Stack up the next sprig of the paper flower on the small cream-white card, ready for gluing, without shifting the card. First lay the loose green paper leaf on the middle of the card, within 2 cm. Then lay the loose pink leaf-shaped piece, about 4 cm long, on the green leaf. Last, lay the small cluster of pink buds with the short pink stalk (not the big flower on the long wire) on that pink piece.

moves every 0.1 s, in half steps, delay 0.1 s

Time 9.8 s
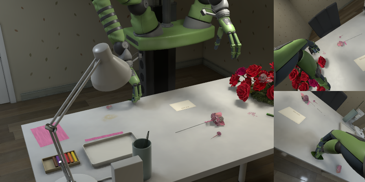C525 R488683622496599510539511409000t515535646i523551643m506550643e445547682 L594630626500600500460500592118t515527641i523390644m506390644e594523732

R557430487i499498499
R578434482m500498499
R596446476
R605460473
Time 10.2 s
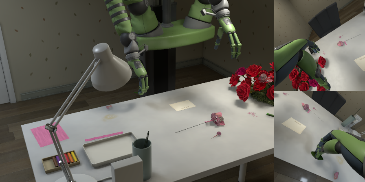C525 R498672619497599510540510409000t515535646i522551643m506550644e456537683 L594630626500600500460500592118t515527641i523390644m506390644e594523732

R609476470e599486471
R613488470
R611502470
R611510472
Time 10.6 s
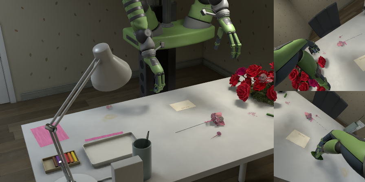C525 R517668613496599510540511409000t515535646i522551643m506550644e474533678 L594630626500600500460500592118t515527641i523390644m506390644e594523732

R598516476
R580516480
R555512487t499504500i500498500m500498499
R535508492e522516485
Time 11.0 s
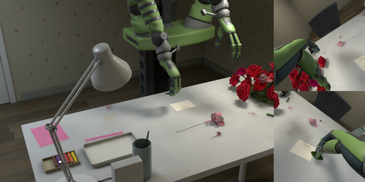C525 R533671608496599510540511409000t515535646i522551643m506550644e489536672 L594630626500600500460500592118t515527641i523390644m506390644e594523732

R520504496
R510502499
hold
hold
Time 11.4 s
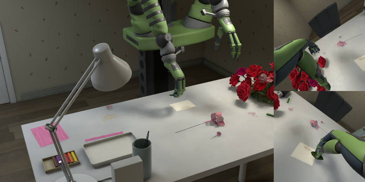C525 R537672607496599510540511409000t515536646i523551643m506550644e493538671 L594630626500600500460500592118t515527641i523390644m506390644e594523732

hold
R513506504
R523516507
R535528510
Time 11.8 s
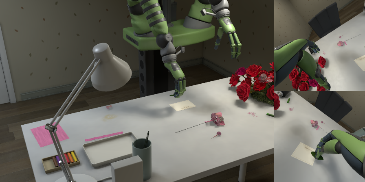C525 R538673607496599510540511409000t514536646i523551643m506550644e492538670 L594630627500600500460500592118t515527641i523390644m506390644e594523732

R538534511
R540536511
R535536510
R523532507
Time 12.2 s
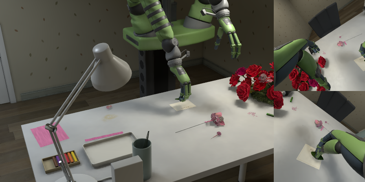C525 R544679609496599510540511409000t514536646i523551643m506550644e493543667 L594630626500600500460500592118t515527641i523390644m506390644e594523732

R513528504
R502520502
R500514502t501503499
Rt500501500i500499500m500499500
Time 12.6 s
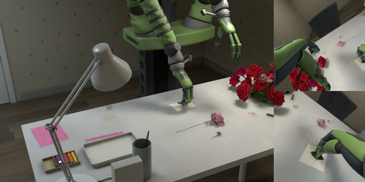C525 R546684609496599510540511409000t514536646i523551643m506550644e494549663 L594630626500600500460500592118t515527641i523390644m506390644e594523732

Rt500499500i500501500m500501500
Ri500502500m500502500
Rt500498501i500503500m500502500
Rt500497501i500503500m500503500
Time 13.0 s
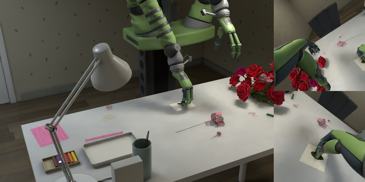C525 R546685609496599510540511409002t514535646i523552643m506551644e493550663 L594630626500600500460500592118t515527641i523390644m506390644e594523732

Rt500492501i500506500m500506500
Rt500487500i500510500m500511500
Rt500488499i500508500
Ri500504500
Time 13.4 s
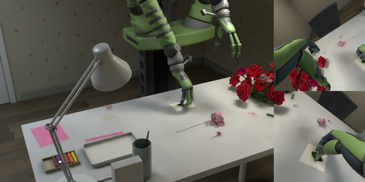C525 R546685609496599510540511409021t514524647i523561643m506560644e493550663 L594630626500600500460500592118t515527641i523390644m506390644e594523732

hold
hold
hold
hold
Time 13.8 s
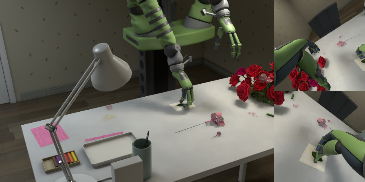C525 R546685609496599510540511409027t514521647i523563643m506563644e493550663 L594630626500600500460500592118t515527641i523390644m506390644e594523732

hold
hold
R502488502
R500478502t500498500
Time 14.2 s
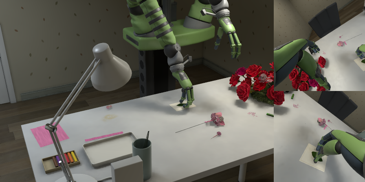C525 R546685609496599510540511409027t514521647i523563643m506563644e493550663 L594630626500600500460500592118t515527641i523390644m506390644e594523732

R490460503
R476450503
R454440500500492500500
R429438497500482500500
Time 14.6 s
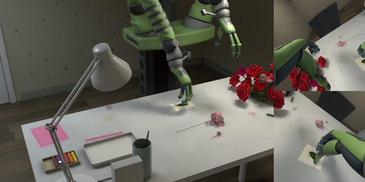C525 R544678609496599510540510409029t514519647i523563643m506563644e494545666 L594630626500600500460500592118t515527641i523390644m506390644e594523732

R403444496500474500500
R387454496500468500500
R374468496500466502500e451474528
R369478496500464502500e450486520
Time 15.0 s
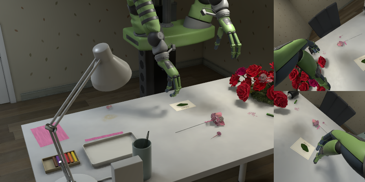C525 R527669608495599509554510416029t514519647i523563643m506563644e488536673 L594630626500600500460500592118t515527641i523390644m506390644e594523732

R369488496500464500500e449496512
R369492496500464500500e446506507
R369500496500464500500e446516501
R368504494500464500500e445524497
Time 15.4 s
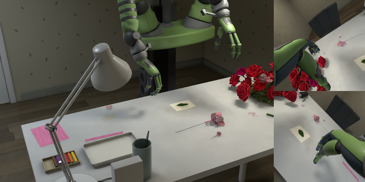C525 R504667607493599507571510430029t514519647i523563643m506563644e478534676 L594630626500600500460500592118t515527641i523390644m506390644e594523732

R366510495500464500500e448530490
R368512494500464500500e450538486
R371516496500464500500
R372518496500466500500
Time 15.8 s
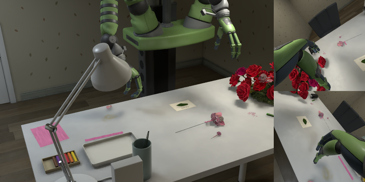C525 R481669606492600505584510447029t514519647i523563643m506563644e468538675 L594630626500600500460500592118t515527641i523390644m506390644e594523732

R387518498500466500500
R407516498500466502500
R435510498500468502500
R458506499500472502500
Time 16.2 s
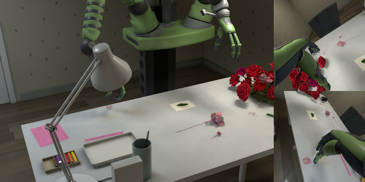C525 R461673605491599504594510466029t514519647i523563643m506563644e460546673 L594630626500600500460500592118t515527641i523390644m506390644e594523732

R478502501500480500500
R488500501
R496498502500496500500
hold
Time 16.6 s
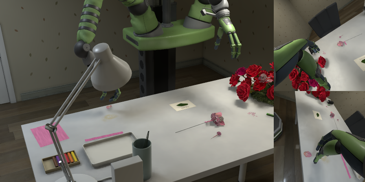C525 R457674605490599503597510477029t514519647i523563643m506563644e458551671 L594630626500600500460500592118t515527641i523390644m506390644e594523732

hold
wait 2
R505508509500496500500
R508518517500492500500
R513530527500490500500
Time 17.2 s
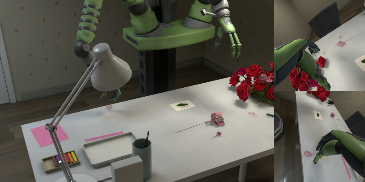C525 R457674605490599503597510478029t514519647i523563643m506563644e458551671 L594630626500600500460500592118t515527641i523390644m506390644e594523732

R516534528498490500500
R516536528498490500500
R515536524500490500500
R508532517500492500500
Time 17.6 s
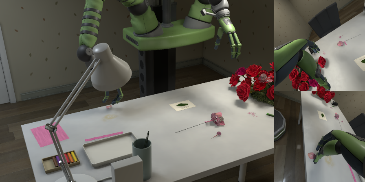C525 R459680609490599502598510484029t514519647i523563643m506563644e457552671 L594630626500600500460500592118t515527641i523390644m506390644e594523732

R505528509
R501522506
R502516504
hold
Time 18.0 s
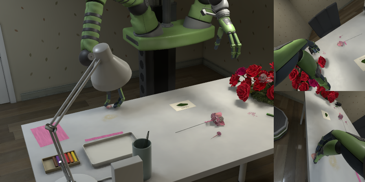C525 R460686611490599501599510487029t514519647i523563643m506563644e456555669 L594630626500600500460500592118t515527641i523390644m506390644e594523732

hold
Ri501501501
Rt500505500i501497501m500496500
hold
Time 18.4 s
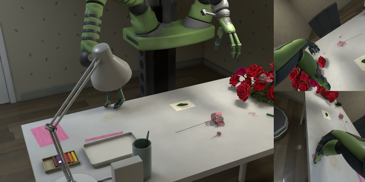C525 R461686611490599501599510487028t514519647i523562643m506562643e456556669 L594630626500600500460500592118t515527641i523390644m506390644e594523732

Rt500505500i500496501m500495500
R498502502t500505500i500496500m500495500
Rt500505500i500495500m500495500
Rt500505500i500495500m500495500
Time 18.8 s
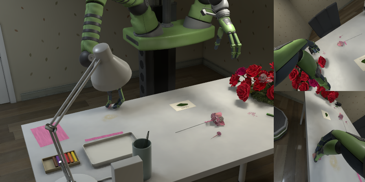C525 R461686611490600501599510487018t514525647i523558644m506557644e456556669 L594630626500600500460500592118t515527641i523390644m506390644e594523732

Rt500504499i500496500m500495500
Rt500504499i500496500
Rt501503500i499499500m500499500
Rt501506500i499497499m500498499
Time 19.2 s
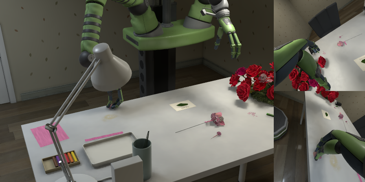C525 R461687611490599501599510487006t515531646i523552643m506551644e456556669 L594630626500600500460500592118t515527641i523390644m506390644e594523732

hold
Ri500497499m500497499
Rt500505500
hold
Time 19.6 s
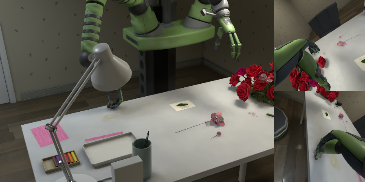C525 R460687611490599501599510487003t515532646i523551643m506550643e456556669 L594630626500600500460500592118t515527641i523390644m506390644e594523732

hold
R500494502
R502488502
R506476503
R514462502500502500500
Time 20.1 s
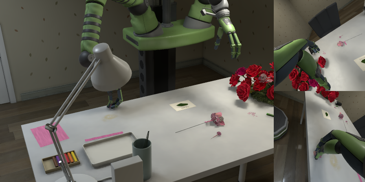C525 R460686611490599501599510487002t515533646i523550643m506550643e456556669 L594630626500600500460500592118t515527641i523390644m506390644e594523732

R529448502500510500500e522460511
R546440500500520500500
R570438497500530500500
R590440497500536500500
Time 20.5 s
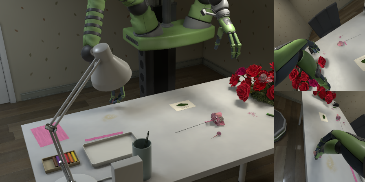C525 R465679611490599502598510482002t515533646i523550643m506550643e459549671 L594630626500600500460500592118t515527641i523390644m506390644e594523732

R606450497500538500500
R615460498500538500500
R619472497500540500500
R621480497500540500500
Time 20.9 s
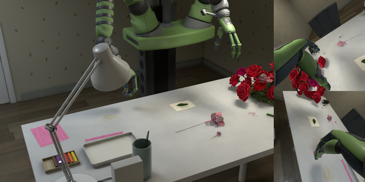C525 R482670610490599504592511461002t515533646i523550643m506550643e466539675 L594630626500600500460500592118t515527641i523390644m506390644e594523732

R621488497500540500500
R621494497498540500500e558486495
R621500497498540500500
R621506499498538500500
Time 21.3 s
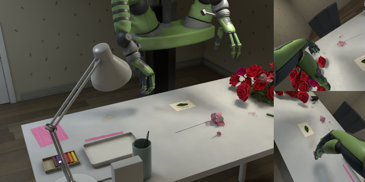C525 R502668609492599507579511440002t515533646i523550643m506550643e475535676 L594630626500600500460500592118t515527641i523390644m506390644e594523732

R621510499500538500500
R617512497500540500500
R604512497500540500500
R587512499498538500500
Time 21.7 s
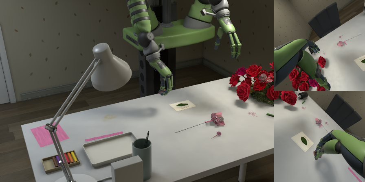C525 R523670608493599509563511423002t515533646i523550643m506550643e486535673 L594630626500600500460500592118t515527641i523390644m506390644e594523732

R560510498498534500500
R538508501498530500500
R522502501500522500500
R512500502
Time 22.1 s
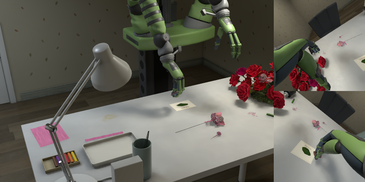C525 R536672607495599510544511411002t515533646i523550643m506550643e493537671 L594630626500600500460500592118t515527641i523390644m506390644e594523732

R506498501500506500500
hold
R500498502
hold
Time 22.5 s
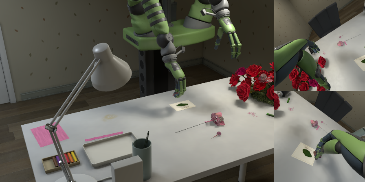C525 R537672607496599510539511409002t515533646i523550643m506550643e494538671 L594630626500600500460500592118t515527641i523390644m506390644e594523732

hold
R509506505498508500500
R517516506498518500500e492522485
R527526509500526500500e499530478
R531528508500528500500e513532478
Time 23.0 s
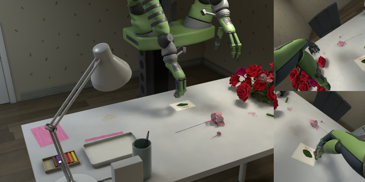C525 R538674608496599510535510407002t515533646i523550643m506550643e493539670 L594630626500600500460500592118t515527641i523390644m506390644e594523732

R531532508500528500500
R527532507500526500500
R519530506500518500500
R510524503
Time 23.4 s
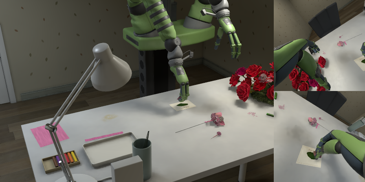C525 R544679609498599511519511402002t515533646i523550643m506550643e496544666 L594630626500600500460500592118t515527641i523390644m506390644e594523732

R502518504
R498512502t500503500i500498500m500499500
R500506502t500501500i500499500
R500502502t500499500i500501500m500501500
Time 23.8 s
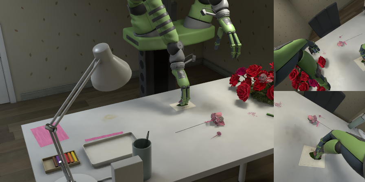C525 R545683609499599511515511402003t515533646i523551643m506550644e497547664 L594630626500600500460500592118t515527641i523390644m506390644e594523732

Rt500498500i500502500m500502500
Rt500497500i500503500m500503500
Rt500493500i500506500m500507500
Rt500488500i500511500m500511500
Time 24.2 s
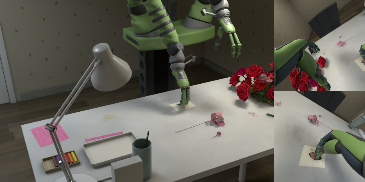C525 R545684609499599511515511402005t515532646i523552643m506552644e497548664 L594630626500600500460500592118t515527641i523390644m506390644e594523732

hold
Rt500493500
hold
hold
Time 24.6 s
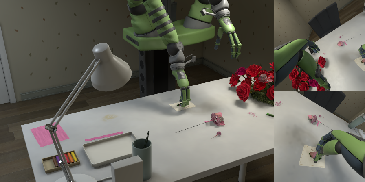C525 R545684609499599511515511402026t515521647i523563643m506562644e497548664 L594630626500600500460500592118t515527641i523390644m506390644e594523732

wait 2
Re521494503
Re541488509
Re560482515
Re563484516
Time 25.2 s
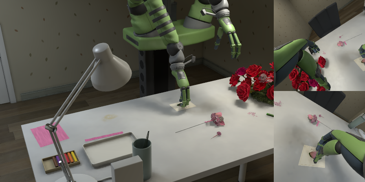C525 R545684609499599511515511402028t515520647i523563643m506562644e499547664 L594630626500600500460500592118t515527641i523390644m506390644e594523732

Re563486516
Re558490515
Re556492515
Re552494514
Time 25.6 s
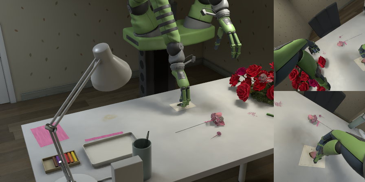C525 R545684609499599511515511402028t515520647i523563643m506562644e509544667 L594630626500600500460500592118t515527641i523390644m506390644e594523732

Re548496512
Re544498513
Re540500511
R500496502t500496500i500502501m500503500e534500512
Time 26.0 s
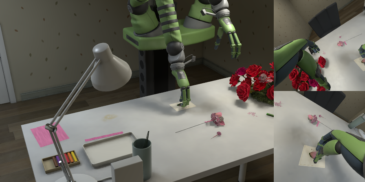C525 R545684609499599511515511402028t515520647i523563643m506562644e517543670 L594630626500600500460500592118t515527641i523390644m506390644e594523732

R500486502e524492513
R502474500t500497500e518486516
R503458494i500501500e521476524
R508444485498500500500e526472531
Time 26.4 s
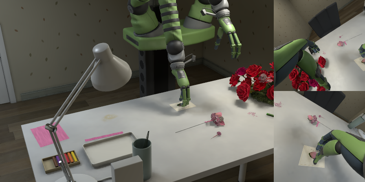C525 R545682609499599511515511402034t515516647i523565644m507565644e522541672 L594630626500600500460500592118t515527641i523390644m506390644e594523732

R512430468496496500500e528472533
R520424449496492499500
R527428426494486499500
R535440407494484499500
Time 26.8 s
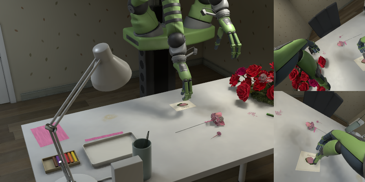C525 R547672604499600509517509402034t515516647i523565644m507565644e525536677 L594630627500600500460500592118t515527641i523390644m506390644e594523732

R539460394492484499500
R540476388492484499500
R540492384492484497500
R540502384492484497500
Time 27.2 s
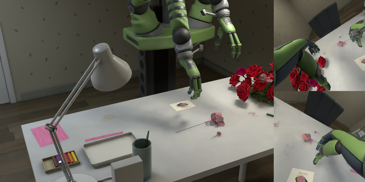C525 R553664586499600505526506404034t515516647i523565644m507565644e530541675 L594630626500600500460500592118t515527641i523390644m506390644e594523732

R540512384492484497500
R540520386492484497500
R540528388492484497500
R537532395491484495500
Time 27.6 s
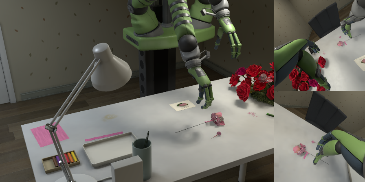C525 R560665565499600501536502407034t515516647i523565644m507565644e531558666 L594630626500600500460500592118t515527641i523390644m506390644e594523732

R533534409491484495500
R525530426491484495500
R518522449491484495500
R510514468493488495500
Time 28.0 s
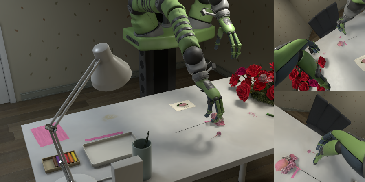C525 R566671547501600497545497411034t515516647i523565644m507565644e530582657 L594630626500600500460500592118t515527641i523390644m506390644e594523732

R506506485494492497500
R503504496
hold
R500498502
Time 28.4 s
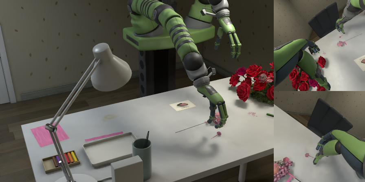C525 R567673542503600494550493414034t515516647i523565644m507565644e527592655 L594630626500600500460500592118t515527641i523390644m506390644e594523732

hold
hold
hold
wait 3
R499496506
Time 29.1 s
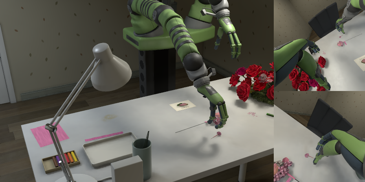C525 R567674542503600494550493414034t515516647i523565644m507565644e527593655 L594630626500600500460500592118t515527641i523390644m506390644e594523732

hold
hold
hold
R502498504
R509506507
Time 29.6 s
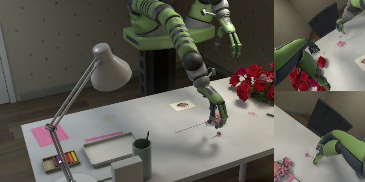C525 R567674543503600494550493414034t515516647i523565644m507565644e527592655 L594630626500600500460500592118t515527641i523390644m506390644e594523732

R516516512
R524526515
R529532519
R529534519
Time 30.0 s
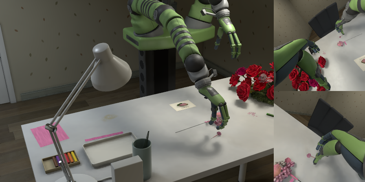C525 R569676543503600494550493414034t515516647i523565644m507565644e528593655 L594630626500600500460500592118t515527641i523390644m506390644e594523732

R524532515
R516530512
R507528507
R500520504
